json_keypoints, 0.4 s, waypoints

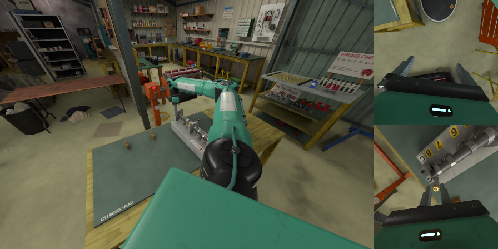R 493 -770 180, 0 0 -100, -56 83 0, 22. L 378 296 574, -1 0 -100, -57 82 1, 110. Base. Head -66 38. Camera 90 -80 674, 32 -71 -62, -91 -41 0
{"right": {"points": [493.4, -770.6, 299.8, 505.1, -787.7, 179.7, 481.1, -752.6, 179.9]}, "left": {"points": [378.4, 295.9, 694.5, 340.8, 349.7, 574.8, 414.3, 242.5, 574.1]}, "base": [0.0, 0.0, 0.000], "head": [-1.144, 0.668]}

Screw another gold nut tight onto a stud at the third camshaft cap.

{"right": {"points": [493.1, -769.8, 300.3, 514.2, -771.4, 180.3, 471.8, -769.1, 180.3]}, "left": {"points": [378.2, 296.5, 694.6, 340.6, 350.2, 574.9, 414.1, 243.0, 574.2]}, "base": [0.1, 0.2, 0.000], "head": [-1.142, 0.668]}
